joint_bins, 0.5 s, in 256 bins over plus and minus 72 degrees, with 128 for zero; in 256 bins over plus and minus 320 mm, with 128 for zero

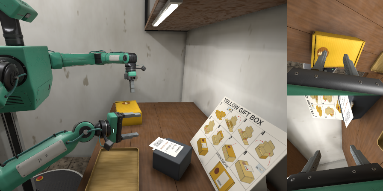R joints -11 45 3 127 23 -27 -67, 573 -357 955, 97 23 -13, -12 -3 -99, 80. L joints 90 26 -86 89 96 -81 61, 630 40 987, 0 -24 -97, -2 -97 24, 44. Torso joints 607. Base. Camera 454 -935 1277, 24 92 -31, 97 -25 0

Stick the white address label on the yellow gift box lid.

129 97 131 126 81 109 141 185 128 128 128 128 128 128 128 103 128 128 128 128
